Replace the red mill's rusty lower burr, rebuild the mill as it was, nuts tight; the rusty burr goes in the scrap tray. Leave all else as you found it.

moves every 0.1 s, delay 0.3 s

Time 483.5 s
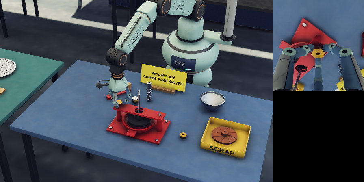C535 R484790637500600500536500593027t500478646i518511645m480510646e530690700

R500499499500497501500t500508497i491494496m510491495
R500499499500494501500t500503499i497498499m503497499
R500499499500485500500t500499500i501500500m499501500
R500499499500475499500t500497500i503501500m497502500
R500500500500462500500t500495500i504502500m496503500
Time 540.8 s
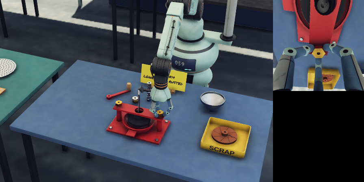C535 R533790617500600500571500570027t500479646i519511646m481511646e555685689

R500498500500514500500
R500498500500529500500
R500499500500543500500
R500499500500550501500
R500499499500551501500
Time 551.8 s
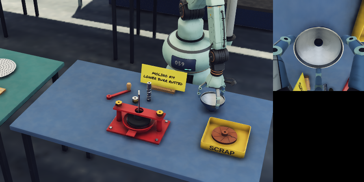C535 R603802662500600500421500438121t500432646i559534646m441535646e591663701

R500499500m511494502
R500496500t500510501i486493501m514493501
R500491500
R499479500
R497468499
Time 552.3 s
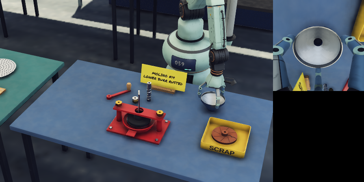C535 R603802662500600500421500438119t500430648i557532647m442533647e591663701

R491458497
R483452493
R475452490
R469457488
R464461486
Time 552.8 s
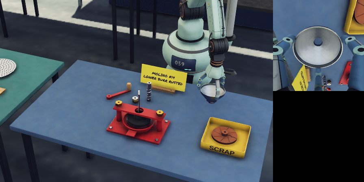C535 R600786661500600500422500438118t500431648i557533647m442533647e589655709

R460465485
R457468484
R455471483
R454473482
R453475482
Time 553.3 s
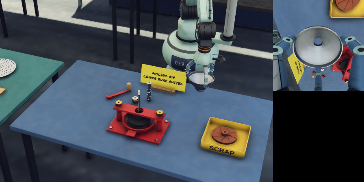C535 R582764654501600500422500438118t500431648i557533647m442533647e580646721

R453478482
R452480482
R452482482
R451482481
R451485482
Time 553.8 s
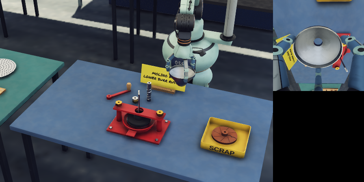C535 R556750645501600500422501438118t500431648i557533647m442533647e571647721

R449487481
R449489481
R450492481
R452498482
R459505484
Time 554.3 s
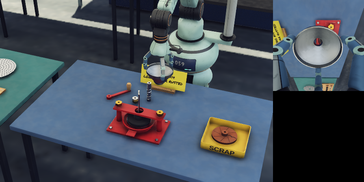C535 R529742635501600500422501438118t500431648i557533647m442533647e560654713

R474516490
R489527496
R498538499
R501545500
R501547500
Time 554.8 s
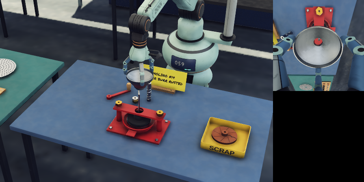C535 R509745627501600500422500438118t500431648i557533647m442533647e548669703

R500544500
R500534501
R501520501
R501509501
R500502500
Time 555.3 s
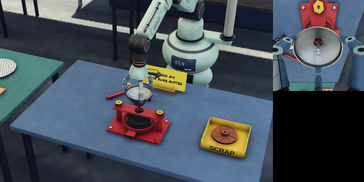C535 R509769627500600500422500438118t500431648i557533647m442533647e546675699

hold
hold
R501501502496500502500
R502503504491500503500
R503503506489500504500
R503504507490500505500
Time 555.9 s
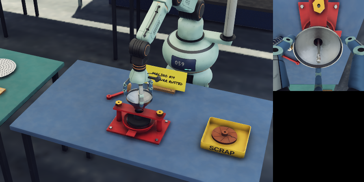C535 R509773627500600499422499438118t500431648i557533647m442533647e545677698

R502504504
R501504501
R501503501500500500500
R501501502i487492501
R502500503
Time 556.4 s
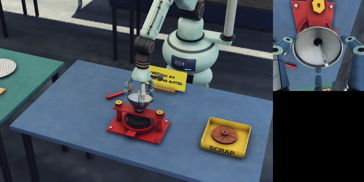C535 R510775629493599485422485439118t500431648i557533647m442533647e548668704

hold
R500501499503500499500
R498502497506500497500
R497504495507500496500
R497504494508500496500
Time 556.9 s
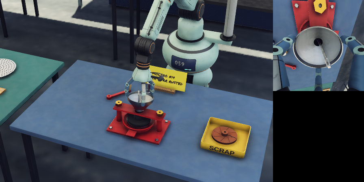C535 R510776630493599485422485439118t500431648i558532647m443533647e548668704

R497505494508500496500
R497507494507500497500
hold
hold
hold
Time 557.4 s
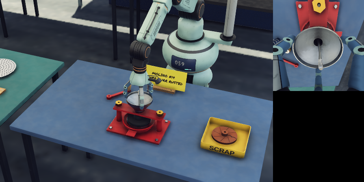C535 R509777627500600498422498438118t500431647i558533647m442533647e545677699

R501498500
R501493500
R501488500
R500486500
R500492500
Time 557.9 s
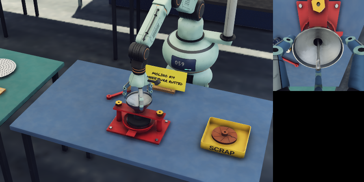C535 R509777627500600500422500438118t500431648i557532647m442533647e544679697

hold
hold
R497502499500500497500i486493501m515493501
R494505499501500495500
R492507499501500492500
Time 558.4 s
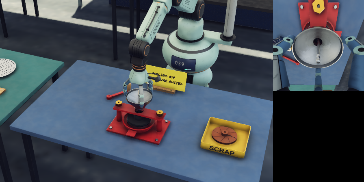C535 R509773627500600500422500438118t500431648i558532647m442533647e545678698

R493506499501500490500
R496505499501500493500
R498505500
hold
R499501500
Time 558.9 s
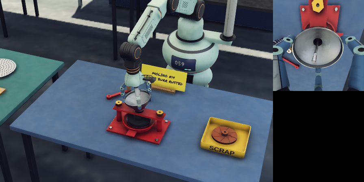C535 R506776626513599502422511438118t500431648i558532647m442533647e540685696

R497500500
R497500500
R500501500499500503500i485494501m515494501
R504502500499500506500
R506502501499500508500
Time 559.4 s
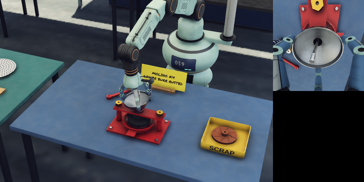C535 R505777626514599502422512438118t500431647i558532647m442533647e538687696

R507503501499500509500
R506503501499500509500
R506503501499500507500
R504501501499500504500
R501500500
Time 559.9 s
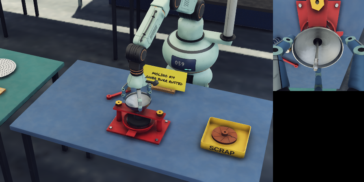C535 R507779626501600500422501438118t500431647i557532647m443533647e543682697

hold
hold
hold
Rt500506501i489496501m511496501
R500499500t500502500i496499500m504498500
Rt500499500i501501500m499501500
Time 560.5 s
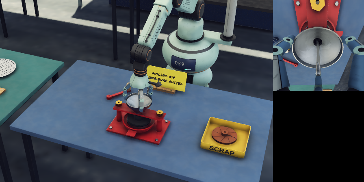C535 R508779626496600499422496438118t500431647i557532647m443533647e545679697

R500498500t500497500i503501500m497501500
R500496500t500495500i504502500m496502500
R500493500t500489499i510506500m491506500
R500486500t500492499i508505500
R500478500t500496500
R500468500i501501500
R500461500t500501500
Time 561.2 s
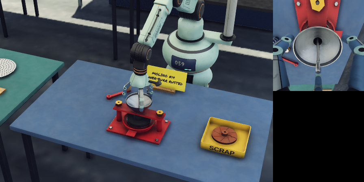C535 R508777626496600499422496438130t500425647i563535647m437536647e546678697

R500466500
R500479500
R500490500
hold
hold
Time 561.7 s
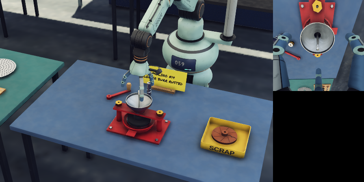C535 R508761627496600499422496438142t500421647i568539647m432540646e547672701

hold
R501495504t500512500i490494500m511494500
R503491511
R506494526t500511500i490495500m510494500
R510500540500500499500t500506500i491495500m509494500
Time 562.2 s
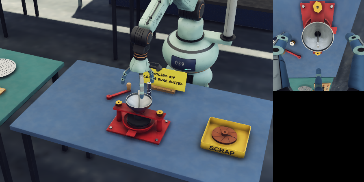C535 R508758627496600499422496438142t500421647i568539647m432540646e548671702

R512506547t500505500i490495500m510494500
R512511549501500499500t500504500i490495500m510494500
R512515549t500505500i490495500m510494500
R512517548501500498500t500507500i490494500m510494500
R511518548t500508500i490494500m510494500
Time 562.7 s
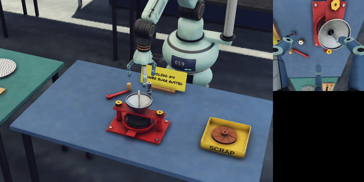C535 R513758645497600498422497438105t500437647i552530647m449529647e551658712

R511520547t500509500i490494500m510494500
R511521544501500499500t500509500i490494500m510494500
R510522540t500509500i489494500m511494500
R507518528501500499500t500511500i489494500m511494500
R504513516t500512500i490494500m509495500
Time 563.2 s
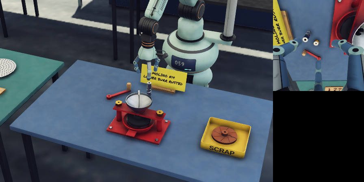C535 R519768671499600499422498438077t500447647i538522647m463521647e555648725

R502507506t500512500i495497500m505497500
Rt500513500i496498500m503498500
R500500500t500504499i495497498m505497498
Rt500512495i482489492m518490492
Rt500504499i495497499m504498499
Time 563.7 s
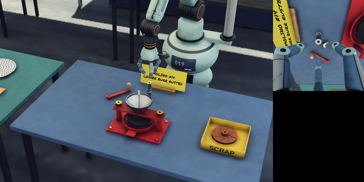C535 R522776682500600500422500438046t500464647i525515647m475514647e555647728

R500503500t500514496i487492494m513493494
R500508500t500499503i510506504m490505504
R500515500t500498502i509505503m491505503
R500521499
R501528500
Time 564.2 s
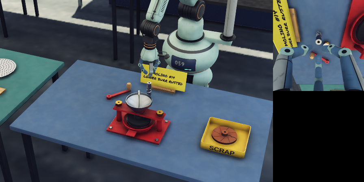C535 R522777682500600500422500438019t500478644i513507643m487508642e554647727

R500533500
R500534500
R500532500
R500523500
R500514500
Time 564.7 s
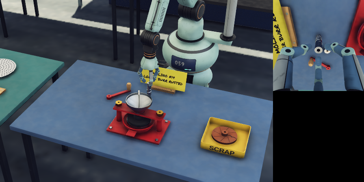C535 R522791682500600500421500438037t500473647i523513646m477513646e549654720

R500507500
hold
hold
hold
Rt500512500i490494500m510495500
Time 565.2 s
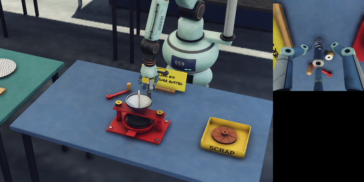C535 R522800682500600500422500438038t500473647i523513646m477513646e545660714

hold
Rt500512500i489494500m510494500
Ri495497500m504497500
Rt500502499i498499499m501499499
Rt500505497i494496496m506497497
Rt500507496i491495494m509495495
hold
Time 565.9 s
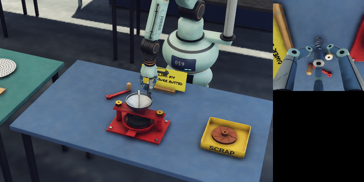C535 R522800682500600500422500438018t500484648i515509648m485509647e545660714

R500498500i492495496m508495496
R500494500
R500486500
R500477500
R500466498
R499455494
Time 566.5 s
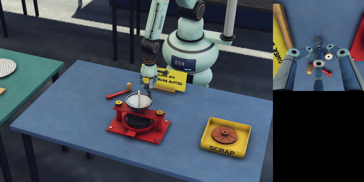C535 R522799682500600500422500438017t500484647i514508646m485509646e545660714

R497451489
R495450483
R494453477
R493457472
R492460467
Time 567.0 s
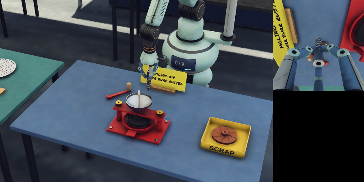C535 R521777678500600500422500438017t500484647i514508647m485509646e553650724

R491464463
R490468461
R489472459
R489476456
R489479454
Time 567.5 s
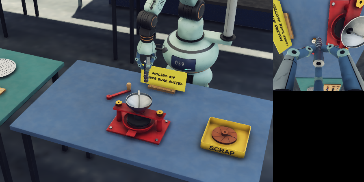C535 R517755661500600500422500438017t500484647i514508647m485509646e556648725

R488483453
R488487453
R490494461
R493500474
R496501485
